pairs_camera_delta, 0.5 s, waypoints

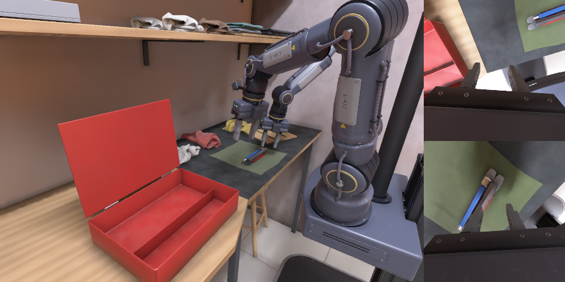R 254 13 1064, -13 88 46, 99 13 5, 44. L 108 -19 801, -14 88 45, 87 -10 47, 54. Base. Camera 471, 2 -93 -38

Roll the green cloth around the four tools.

R: position x=+30 y=-1 z=+8 rotation rx=+6.0 ry=-18.6 rz=-6.2 | L: position x=+36 y=+34 z=+51 rotation rx=+4.2 ry=-8.7 rz=-0.9 grip=-9 | base forward=+0 left=+0 turn_left=+0.0
